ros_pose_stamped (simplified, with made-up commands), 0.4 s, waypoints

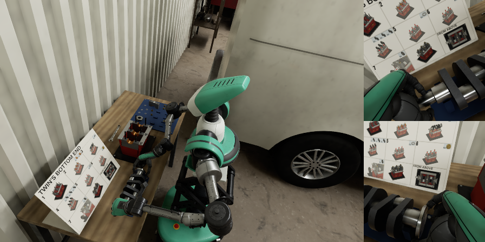R 359 185 45, 0 58 -82, 100 0 1, 41, tips 15 9 124, 15 85 126, 7 44 74, -10 40 66, -22 39 60. L 358 416 49, 0 -25 -97, -100 1 0, 14, tips 15 -27 125, 15 -68 125, 7 -43 74, -10 -40 66, -21 -39 59. Base. Camera 96 935 1112, 9 -77 -63, -96 -23 14
right_pose: {position: {x: 0.3593, y: 0.1852, z: 0.0451}, orientation: {x: -0.672, y: -0.676, z: -0.215, w: 0.211}}
right_gripper: {position: 0.0406}
right_thumb: {thumb_x: 0.0149, thumb_y: 0.0089, thumb_z: 0.1244}
right_index: {index_x: 0.0149, index_y: 0.0855, index_z: 0.1256}
right_middle: {middle_x: 0.0065, middle_y: 0.0436, middle_z: 0.0744}
right_ring: {ring_x: -0.0100, ring_y: 0.0403, ring_z: 0.0664}
right_little: {little_x: -0.0217, little_y: 0.0389, little_z: 0.0597}
left_pose: {position: {x: 0.3585, y: 0.4163, z: 0.0493}, orientation: {x: 0.697, y: -0.706, z: 0.089, w: 0.090}}
left_gripper: {position: 0.0139}
left_thumb: {thumb_x: 0.0150, thumb_y: -0.0265, thumb_z: 0.1246}
left_index: {index_x: 0.0151, index_y: -0.0678, index_z: 0.1255}
left_middle: {middle_x: 0.0066, middle_y: -0.0432, middle_z: 0.0739}
left_ring: {ring_x: -0.0100, ring_y: -0.0401, ring_z: 0.0661}
left_little: {little_x: -0.0210, little_y: -0.0393, little_z: 0.0595}
base: {forward: 0.0000, left: 0.0000, turn_left: 0.000}

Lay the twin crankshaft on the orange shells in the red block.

right_gripper: {position: 0.0204}
right_thumb: {thumb_x: 0.0159, thumb_y: 0.0286, thumb_z: 0.1224}
right_index: {index_x: 0.0169, index_y: 0.0659, index_z: 0.1234}
right_middle: {middle_x: 0.0065, middle_y: 0.0436, middle_z: 0.0714}
right_ring: {ring_x: -0.0100, ring_y: 0.0403, ring_z: 0.0634}
right_little: {little_x: -0.0207, little_y: 0.0399, little_z: 0.0577}
left_gripper: {position: 0.0041}
left_thumb: {thumb_x: 0.0151, thumb_y: -0.0347, thumb_z: 0.1246}
left_index: {index_x: 0.0151, index_y: -0.0644, index_z: 0.1256}
left_middle: {middle_x: 0.0061, middle_y: -0.0432, middle_z: 0.0741}
left_ring: {ring_x: -0.0101, ring_y: -0.0400, ring_z: 0.0664}
left_little: {little_x: -0.0207, little_y: -0.0394, little_z: 0.0595}
base: {forward: -0.0001, left: 0.0000, turn_left: 0.000}
